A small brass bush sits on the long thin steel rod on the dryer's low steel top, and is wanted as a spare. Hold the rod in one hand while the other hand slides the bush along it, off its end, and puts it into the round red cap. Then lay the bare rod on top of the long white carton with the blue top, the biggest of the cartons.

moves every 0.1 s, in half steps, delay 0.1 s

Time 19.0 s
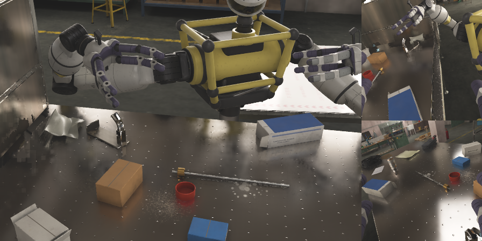C530 R463661596575521438434526429202t529383735i529616735m471616735r471384735e364724726 L618659623401517501505528596202t529617735i529383734m471383734r471617734e730744678

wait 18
Rt500501500i500499500m500499500r500501500 Lt500499500i500501500m500501500r500499500
R504498500504504500500t500512500i500488500m500488500r500512500 L498502498500498498500t500488500i500512500m500512500r500488500
R510494501510506501500 L494502495500498496500i500512500m500512500r500488500
R522488500518512502500t500510499i500489499m500489499r500511499 L491504491499496492500t500490500i500511500m500511500r500489500
R528486497524518502500t500506499i500490499m500490499r500510499 L487508487499492488500t500494500i500511500m500511500r500489500
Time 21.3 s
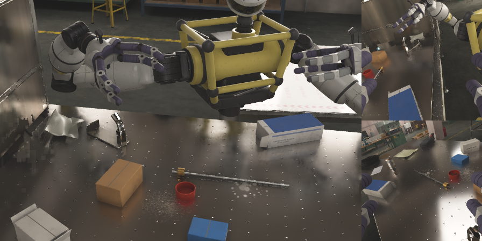C530 R465660596572527436431531435182t529396735i529604735m471604735r471396735e363717726 L617659621402520499505528596183t529605735i529396735m471396735r471604735e731742678

R533486495526522501500t500505500i500489500m500489500r500511500 L485508485497492486500t500495500i500511500m500511500r500489500
R533488493526524499500t500506500i500488500m500488500r500512500 L485506485497492486500t500494500i500511500m500511500r500489500
R533494487526524499500t500508500i500488500m500488500r500512500e491414469 L483508484499490486500t500493500i500511500m500511500r500489500e507478495
R534496485524522496500t500508500i500488500m500488500r500512500e491426451 L485508485499490486500t500492500i500511500m500511500r500489500e513464495
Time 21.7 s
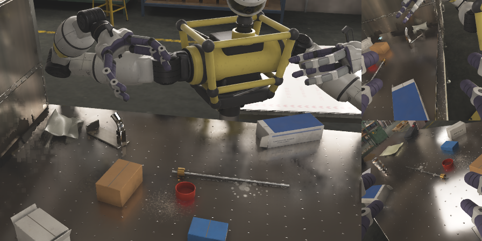C530 R471658594561540432421541454163t529403734i529591735m471591735r471409735e361700725 L614661618404528494503528596164t529598735i529408735m471408735r471592735e732737676

R534496483522520496500t500508500i500488500m500488500r500512500e495430451 L487506487497490486500t500492500i500511500m500511500r500489500e513460495
R532498481521520494500t500508500i500488500m500488500r500512500e501426452 L487504487497492486500t500492500i500511500m500511500r500489500
R530500481519520494500t500509500i500488500m500488500r500512500 L487506489499492488500t500491500i500511500m500511500r500489500
R526504480517518494500t500510500i500488500m500488500r500512500 L487506487499492490500t500491500i500512500m500512500r500488500
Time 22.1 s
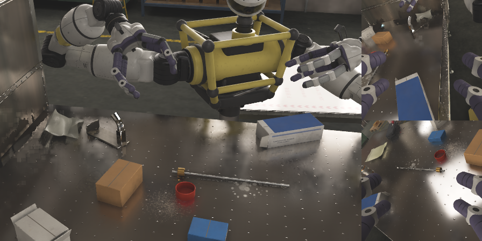C530 R478658590549552430416550479133t529415734i529574734m471574734r471426734e360678712 L611664615409539488500529596136t529585735i529424735m471424735r471576735e733728674

R526504480517516496500t500510500i500488500m500488500r500512500 L487504489497492490500t500491500i500512500m500512500r500488500
R524504480517516496500t500510500i500488500m500488500r500512500 L487504491497492490500t500491500i500512500m500512500r500488500
R524504478515516493500t500510500i500488500m500488500r500512500 L489504491499494490500t500490500i500512500m500512500r500488500
R524506480513516493500t500510500i500488500m500488500r500512500 L491504491499494492500t500490500i500512500m500512500r500488500
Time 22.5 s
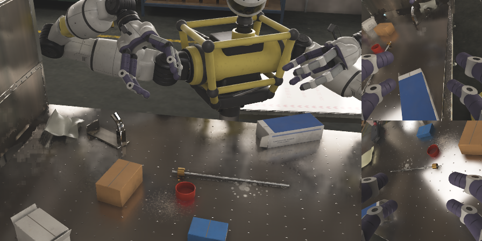C530 R483660586541560431416554498106t529428734i529560734m471560734r471441734e363663703 L608665612413546483497530595109t529573735i529438735m471438735r471562735e734722672

R522506480513516493500t500512500i500488498m500488498r500512498 L489502491499494492500t500490500i500512500m500512500r500488500
R524508478513516493500t500512500i500488490m500488490r500512490 L489504491499494490500t500489500i500512494m500512494r500488494
R524508476513516493500t500512501i500489485m500489485r500511485 L491504491499494490500t500488500i500512487m500512487r500488487
R523510474515516493500t500512500i500488480m500488480r500512480 L489504491497494490500t500488500i500513479m500513479r500488479
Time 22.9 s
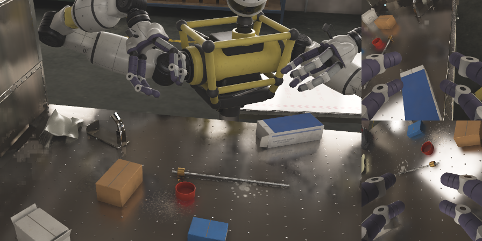C530 R488662581533567433419556515074t529443735i529543725m471543725r471457725e368647699 L606666610417552480496530595079t529559735i529455728m471455728r471545728e733716670

R525510474515518493500t500512492i500489486m500489486r500511486 L489504489497492490500t500488495i500511482m500511482r500489482
R527512470515518493500t500512483i500490492m500490492r500510492 L487504489497492490500t500487487i500510489m500510489r500489489
R529514469515520491500t500512479i500491498m500491498r500509498 L485506489499492490500t500489483i500510496m500510496r500490496
R530516465517522490500t500511484i500494499m500494499r500506499 L485504487497492490500t500488481i500506499m500506499r500494499
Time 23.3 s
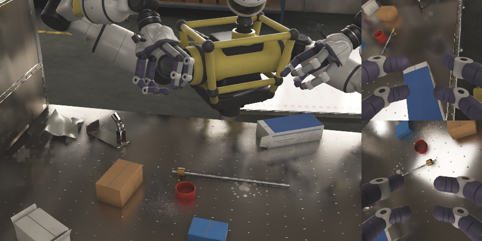C530 R493664576527573437424556532047t529458722i529531711m471531711r471469711e375633697 L604667607421557476494532595051t529544726i529467711m471467711r471533711e732712669

R530518463517524490500t500509492i500496500m500496500r500504500 L483506486497492488500t500490488i500504500m500504500r500496500
R532520459517524492500t500507498e553432455 L483504488497492486500t500492494
R534522459517524492500t500507500i500499500m500499500r500501500e555438447 L483506486497490486500t500494498
R535528453519528490500t500499499i500497499m500497499r500503499e564436444 L479506484497490486500t500505502i500502499m500502499r500498499
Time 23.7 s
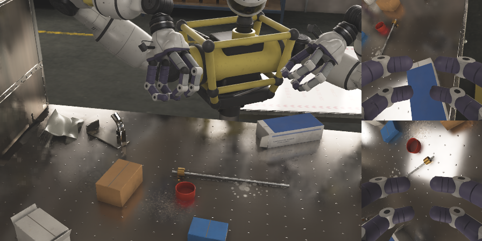C530 R500669567519581445436553556029t529472711i529526711m471526711r471474711e392611687 L600669604430565470491534594032t529530710i529473711m471473711r471527711e730702666

R537528451519528490500t500502500i500499500m500499500r500501500e557454427 L481510484497490486500t500499499i500506498m500506498r500494498
R537530451519528490500t500501499i500498499m500498499r500502499e552468417 L481506484496490483500t500498500i500501500m500501500r500499500
R533532451519528492500t500504500i500501500m500501500r500499500e545484410 L480508482496490483500t500493498i500503499m500503499r500497499
R535532451519528492500t500502500e540498401 L479508484498490484500t500496500i500497501m500497501r500503501
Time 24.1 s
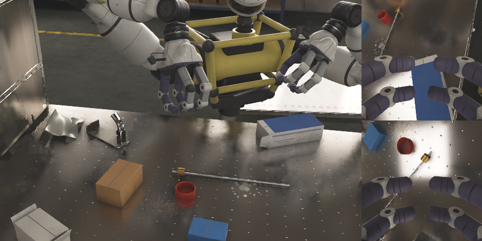C530 R507676559513588454452546575026t529473710i529524710m471524710r471476710e403602674 L597671600439571465489536593028t529530710i529476710m471476710r471524710e727695663

R537534449519528492500e542502402 L481508484498488484500
R537538447519528492500e547504404 L479508484498488484500
R537540449521528494500e551506406 L480510482496488483500
R537540451521528494500e551514408 L480510482496490483500
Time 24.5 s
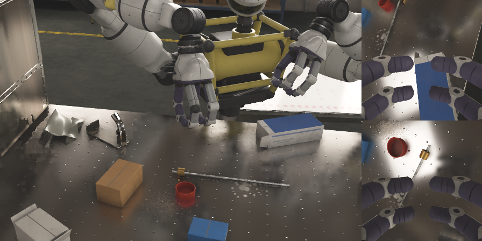C530 R516684548507595468475532591025t529474710i529525710m471525710r471475710e418601648 L593674596453578459486539591028t529527710i529474710m471474710r471526710e719682659

R537542449518528496500e553518411 L480512482496490483500
R537546449520528496500e555524409 L478514482496488482500
R537546451520528498500e549534406 L478514480496488482500
R537548453520528498500e550548400 L478512480496488480500
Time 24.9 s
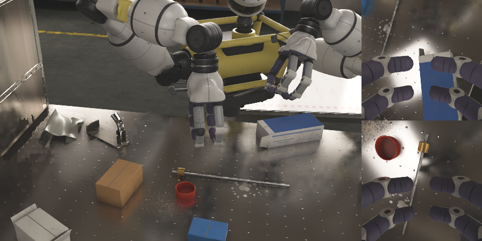C530 R523693539504598482494519598025t529474710i529525710m471525710r471475710e428604633 L590676592466582455484542589028t529527710i529473710m471473710r471526710e713676656

R534548457520526500500e547552410 L480514480496488482500
R530544465518522502500e544552420 L479514484496488483500
R525534472514516501500e534542441 L485510485495490487500
R516524483508510501500e520530462 L491508493497494492500e484468500
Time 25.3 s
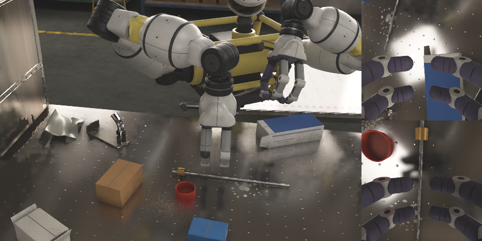C530 R530703531500600499514501599025t529474710i529525710m471525710r471475710e442616610 L586680587483585451482547587028t529527710i529473710m471473710r471526710e702665653

R509514491502504500500e506520478 L494504497498498496500e497470508
R504504498500502500500 L498500500
hold
hold
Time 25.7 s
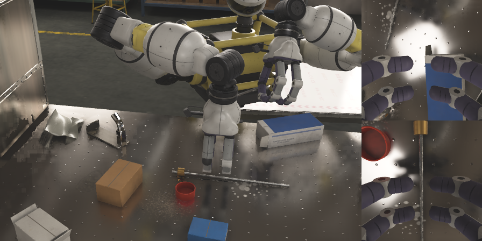C530 R532705530500600501516499599025t529474710i529525710m471525710r471475710e443619607 L586680586485585450482548586028t529527710i529473710m471473710r471526710e701661654

L500500500500500500500
R498504500
R500518500e485524489
R500536500e480538480
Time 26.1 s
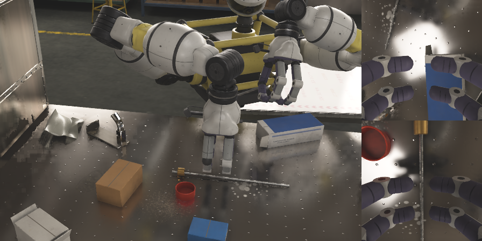C530 R532706530500600500516500599025t529474710i529525710m471525710r471475710e442621606 L586680586485585450482548586028t529527710i529473710m471473710r471526710e701660654

R500552498e486534483
R502552498e491522487
R502544500e493516491
R500532500
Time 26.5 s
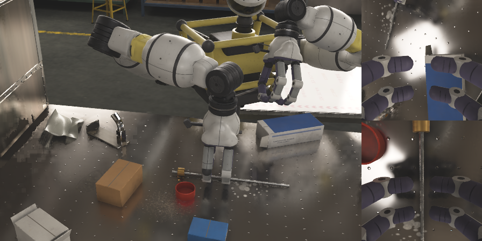C530 R532716530500600500516500599025t529474710i529525710m471525710r471475710e440626603 L586680586485585450482548586028t529527710i529473710m471473710r471526710e701660654

R500522500
R500514500
R500510500
hold
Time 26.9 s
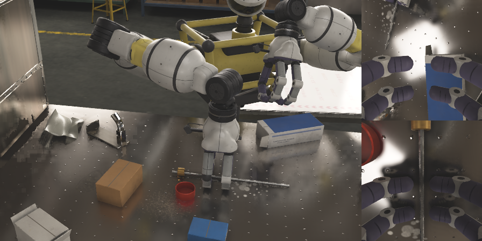C530 R532720530500600500516500599025t529474710i529525710m471525710r471475710e440627602 L586680586485585450482547586028t529527710i529473710m471473710r471526710e701661654

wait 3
R500506500
R500510500r500499501
Rm500501501
Rt500499501i500501501
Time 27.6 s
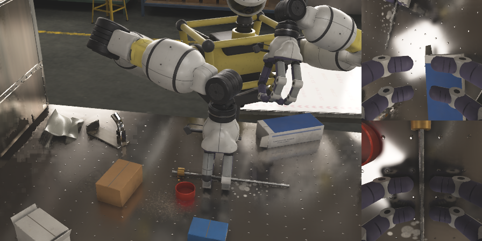C530 R532720530500600500516500599025t529475710i529525710m471525710r471475710e440627602 L586680586485585450482548586028t529527710i529473710m471473710r471526710e701661654

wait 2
R500502500500500502500t500505501i500496501m500496501r500504501
R500494500
R500492500502500502500t500505500i500495500m500495500r500505500
Rt500504500i500494500m500494500r500506500
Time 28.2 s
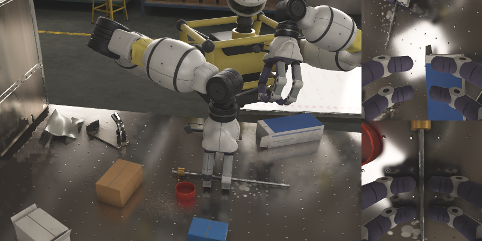C530 R532719530499600500516500599018t529479711i529522711m471522711r471478711e440627603 L586680586485585450482547586028t529527710i529473710m471473710r471526710e701661654

Ri500495500m500495500r500506500
Rt500503500i500495500m500495500r500505500
Rt500504500i500494500m500495500r500506500
Rt500504500i500495500m500495500r500505500
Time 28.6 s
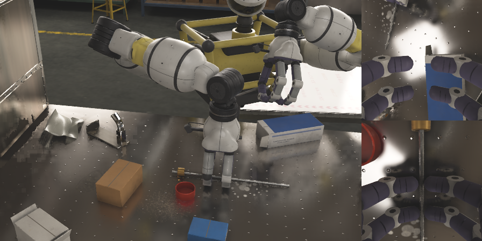C530 R532719530499600501516500599008t529483711i529516711m471516711r471484711e441626602 L586680586485585450482547586028t529527710i529473710m471473710r471526710e701661654

Rt500504500i500495500m500495500r500505500
Rt500505499i500499499m500495499r500501499
Rt500505499i500500499m500500499
Rt500502498i500494497m500495497r500506497
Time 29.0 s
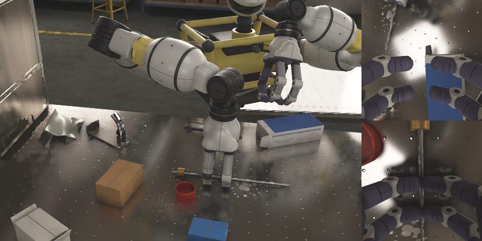C530 R532719530499600501516500599000t529488711i529513711m471513711r471487711e441626603 L586680586485585450482548586028t529527710i529473710m471473710r471526710e701661654

Rm500494497
Rt500501498i500492497m500493497r500507498
R500500500t500503498r500507497
R500498500m500493496r500508496
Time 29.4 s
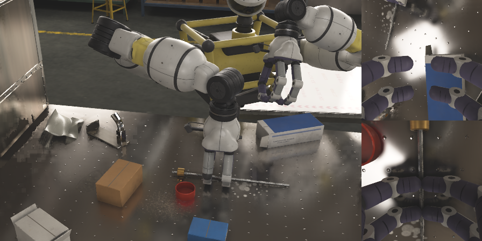C530 R532719530499600501516500599000t529487711i529512711m471512711r471487711e441626603 L586680586485585450482548586028t529527710i529473710m471473710r471526710e701661654

R500492500i500492496m500492496r500509496
R500484502t500505497m500491495r500510495 L498502498498498498500
R502476504i500491495 L498502498
R503472506i500490495m500490494r500511494 L496502498500498496500
R507464511500498502500t500506496i500490494m500489493e506490505 L496504496500498496500
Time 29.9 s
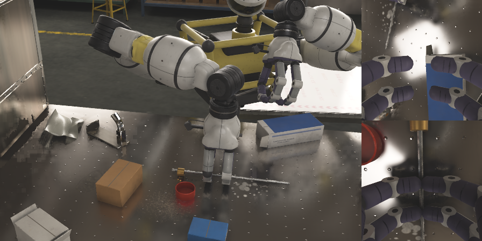C530 R532715530499600501516499599000t529487711i529512711m471512711r471488711e441624604 L585681586487585449482548586028t529527710i529473710m471473710r471526710e700660654

R512454519504494504500i500489494m500488493r500512493 L495506493499496494500e491474505
R518446538508490505500 L493508493499496492500e487460509
R529440557510484503500t500507495i500488493m500487492r500514492 L493506493497494492500e481456508
R533444570510480501500 L491508491497494492500e478468504
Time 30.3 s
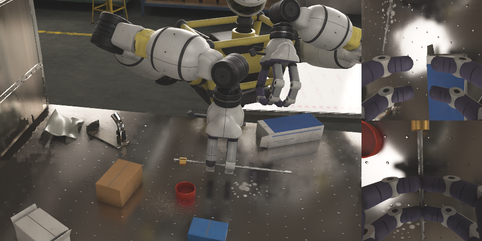C530 R535706537497600504511497599000t529487711i529512711m471512711r471487711e444621605 L584682584492586449482549585028t529527710i529473710m471473710r471526710e696653655

R537454576512478501500t500508495i500486492m500486491r500515491 L491508489499494492500
R540464584514476501500 L493510489499494492500
R542472586516476500500t500509494i500485491m500484490r500516490 L493508489497494492500
R538480582516480500500e518494498 L493508493497496492500
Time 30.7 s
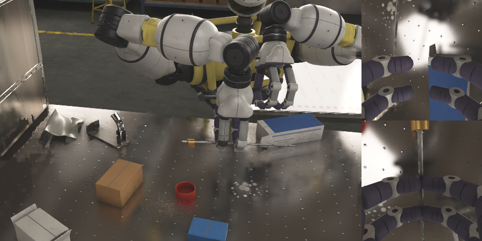C530 R541697551495599509497491600000t529487711i529512711m471512711r471487711e446617607 L583684582499585448481551584028t529527710i529473710m471473710r471526710e692650654

R532488567514484501500t500510493i500484490m500483489r500518489e517498494 L493508493499496492500e478472504
R523494548510488501500 L495508493499496494500e485464511
R517496536508492499500t500511493i500482489m500482488r500519488 L496502496e493466513
R508498519506496499500 Le499482508
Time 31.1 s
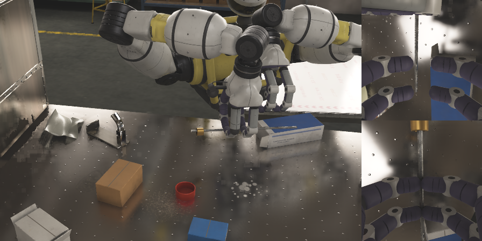C530 R548694566492598516484483597000t529487711i529512711m471512711r471487711e450615607 L582686580506585447481553583028t529527710i529473710m471473710r471526710e687644655

Rt500512493i500481489m500480488r500520488 L500500498500500500500
R500500500t500512492i500480488m500480487r500521487
hold
Rt500513492i500479487m500478486r500522486
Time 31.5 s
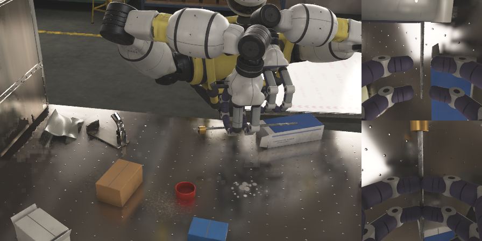C530 R549694568492598518482481597000t529488711i529512711m471512711r471487711e450615607 L582686580507585447481553583028t529527710i529473710m471473710r471526710e686642656

hold
Rt500513491i500478486m500477485r500523485 L500500500
hold
hold
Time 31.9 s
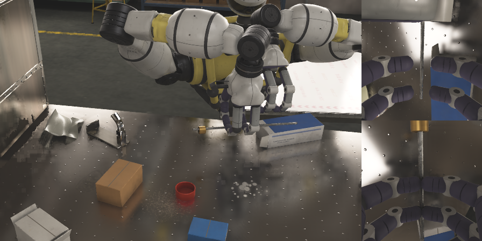C530 R549694569493598518482481597000t529488711i529512711m471512711r471487711e450616607 L582686580507585447481553583028t529527710i529473710m471473710r471526710e687642656

hold
hold
L501510494
L501522488
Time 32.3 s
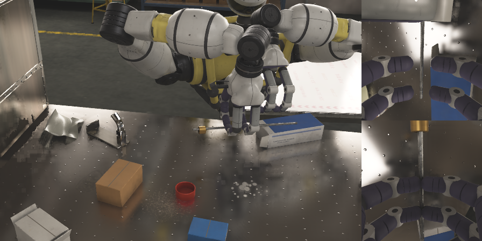C530 R549694569493598518482481597000t529488711i529512711m471512711r471487711e450616607 L582686580507585447481553583028t529527710i529473710m471473710r471526710e687642656

L502534480
L502538476
L502530480
L501520488
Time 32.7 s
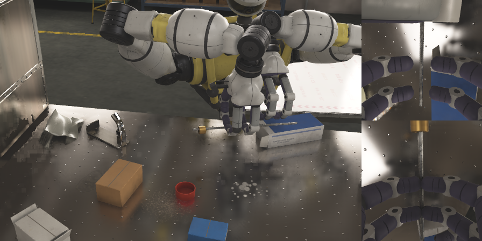C530 R549694569493598518482481597000t529488711i529512711m471512711r471487711e450616607 L582693576507585447481553583028t529527710i529473710m471473710r471526710e687646654

L501512494
L500508496
L500504496
hold
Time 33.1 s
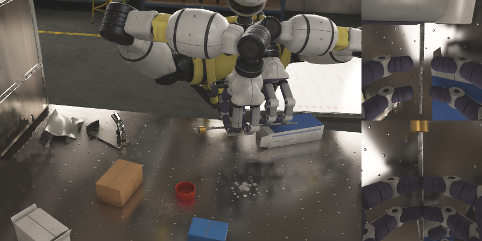C530 R549694569493598518482481597000t529488711i529512711m471512711r471487711e450616607 L582695574507585447481553583028t529527710i529473710m471473710r471526710e687647653

hold
hold
Lt500495500i500505500m500505500r500495500
hold
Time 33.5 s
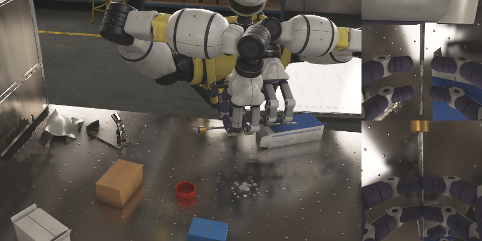C530 R549694569493598518482481597000t529488711i529512711m471512711r471487711e450616607 L583695574507585447481553583028t529527710i529473710m471473710r471526710e687647653

Lt500495500
Lt500497500i500505500m500505500r500495500
Lt500497500r500495500
Lt500497500i500505500m500505500
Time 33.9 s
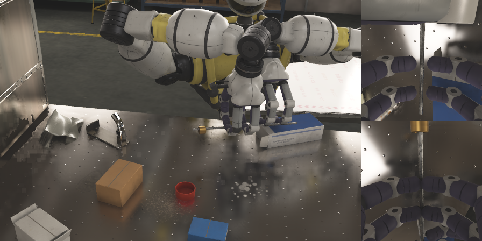C530 R549694569493598518482481597000t529488711i529512711m471512711r471487711e450616607 L583695574507585447481553583014t529520710i529481710m471481710r471519710e687647653

Lt500496500i500505500m500505500r500495500
Lt500496500i500505500m500505500r500495500
Lt500496500i500505500m500505500
Lt500496500i500505500m500505500r500495500
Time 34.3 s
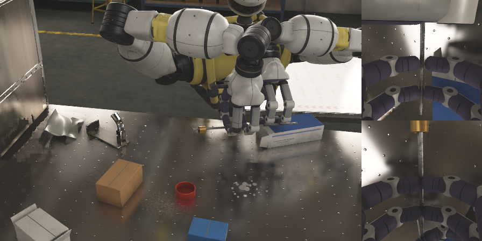C530 R549694569493598518482481597000t529488711i529512711m471512711r471487711e450616607 L583695574507585447481553583005t529516711i529486710m471486710r471514710e687647653

Lt500496500i500505500m500505500r500495500
Lt500496500i500499500m500499500r500501500
Lt500500499i500502499m500502499r500498499
Lt500495496i500510494m500510494r500490494
Lt500490493i500518489m500518489r500483490
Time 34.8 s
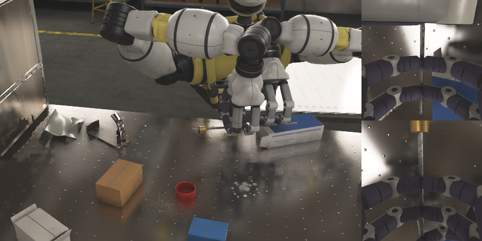C530 R549694569492598518482481597000t529488711i529512711m471512711r471487711e450616607 L582695574507585447481553583000t529512711i529487711m471487711r471513711e687647653

Lt500487491i500522486m500522486r500478486
hold
R500500500t500509494i500485491m500485491r500516491
Rt500502499i500496498m500496498r500504498 Lt500487492
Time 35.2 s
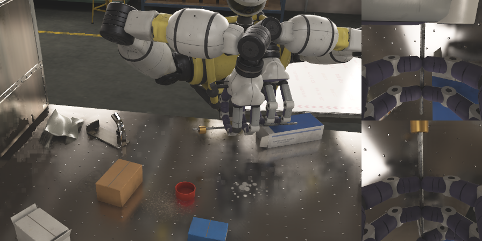C530 R549694569492598518482481597000t529488711i529512711m471512711r471488711e450616607 L583695574507585447481553583000t529512710i529488711m471488711r471513711e687647653

Rt500498500i500501500m500501500r500499500
Rt500496500i500504500m500504500r500496500
Rt500493500i500508500m500508500r500493500
Rt500482501i500519499m500519499r500482499
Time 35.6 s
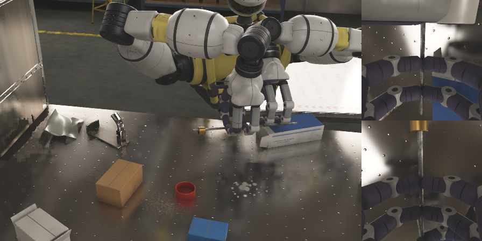C530 R549694569493598518482481597003t529485711i529514711m471514711r471485711e450616607 L583696574507585447482553583000t529512711i529488711m471488711r471513711e687647653

Rt500481499i500520499m500520499r500480499
Rt500487499
Rt500495499m500507500r500493500
hold
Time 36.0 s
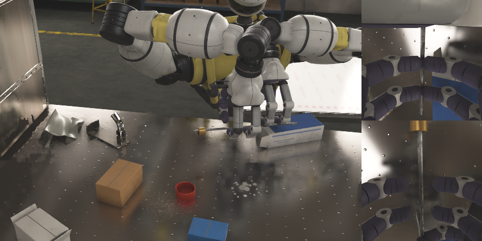C530 R549694569493598518482481597043t529465710i529534710m471534710r471465710e450616607 L583696574508585447482553583000t529512711i529488711m471488711r471513711e687647653

R498500500498500500500
R486500499494500499500
R468500495488500499500
R444502493480498498500
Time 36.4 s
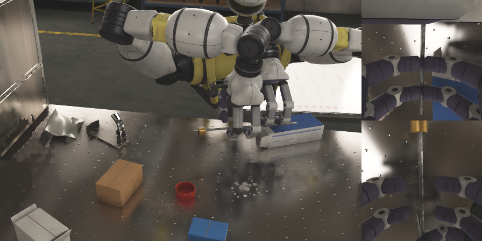C530 R547694568493599515482484597045t529465710i529535710m471535710r471465711e446615609 L583696574508585447482553583000t529512711i529488711m471488711r471513711e687647653

R427504491472498497500e409508544
R415504490468500497500e395518548
R411506487466500497500e393524552
R419506488470498497500e403528549
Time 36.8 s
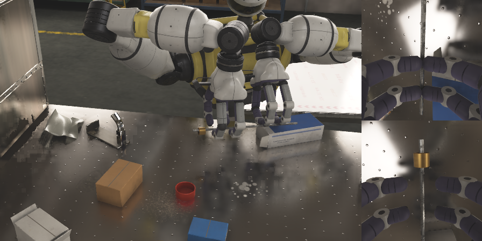C530 R531695565495600494481505598045t529465710i529535710m471535710r471465711e425618619 L583696574507584447482553583000t529512711i529488711m471488711r471513711e687647653

R427506491474498499500e416532542
R440504492478500500500e434530534
R456502494484500500500e456524524
R470502495490500501500
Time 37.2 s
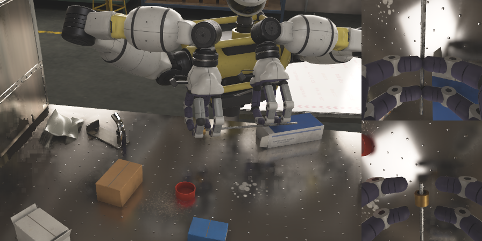C530 R518696562498597477481522596045t529465710i529535710m471535710r471465711e411624625 L582696574507584447482553583000t529512711i529488711m471488711r471513711e687647653

R480500498494500501500
R488500499
R494500499500502502500
R498500498500502502500
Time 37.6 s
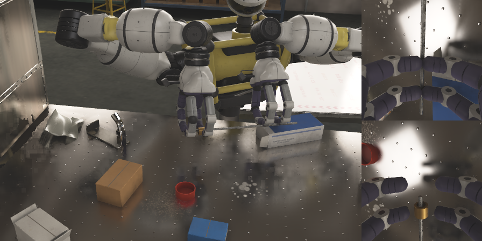C530 R513696561498596471480528594045t529465710i529535710m471535710r471465711e405628628 L583696574508585447482553583000t529512711i529488711m471488711r471513711e687647653

hold
hold
L500498502
Rt500508500i500491500m500491500r500509500
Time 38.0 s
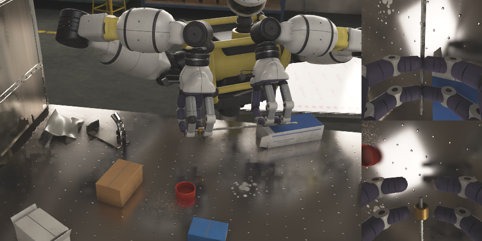C530 R513696561497596471481528594045t529465710i529535710m471535710r471465711e406627628 L583696574508585447482553583000t529512711i529488711m471488711r471513711e686647653

Rt500510500i500488500m500488500r500512500
Rt500512500i500488500m500488500r500512500
Rt500508500i500495500m500495500r500505500
Rt500501500i500499500m500499500r500501500
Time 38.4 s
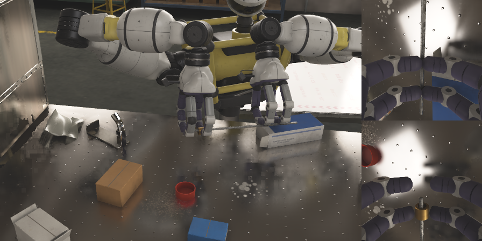C530 R513696561497596471481528594021t529476711i529523710m471524711r471476711e406627628 L583696574508585447482553583000t529512711i529488711m471488711r471513711e687647653

Rt500494499i500499499m500497498r500503498
Rt500495499i500496498m500494497r500506497
Rt500500498i500493496m500491495r500509495
hold
